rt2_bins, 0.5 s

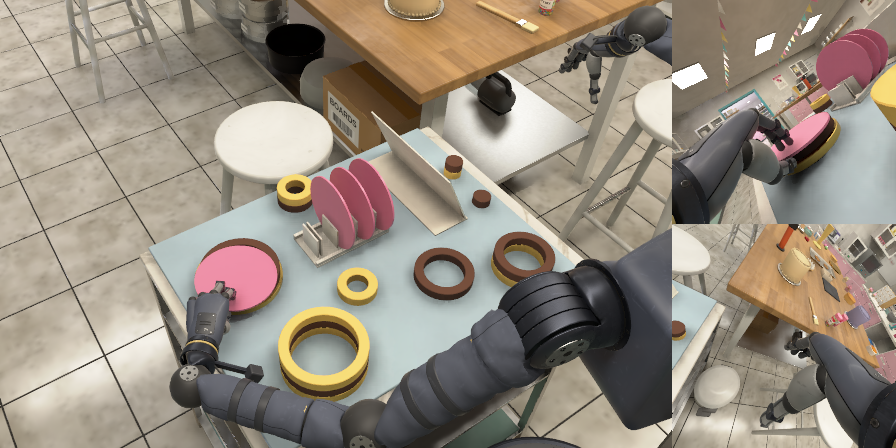R 660 -230 262, 0 0 -100, 100 0 0, 96, tips 15 -12 123, 21 106 124, 4 106 125, -13 107 122, -28 104 102. L 470 615 55, 66 -26 -71, -66 26 -71, 18, tips 15 -29 124, 24 -62 126, 6 -62 125, -10 -41 58, -22 -41 53. Base. Camera -323 652 1128, 64 -21 -74, -31 -95 0

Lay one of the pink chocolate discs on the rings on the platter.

0 128 128 128 128 128 128 0 128 128 128 128 128 128 128 128 128 128 128 128 128 128 128 118 125 125 128 128 128 207 128 128 128 128 131 127 129 129 128 127 127 131 128 129 132 128 128 128
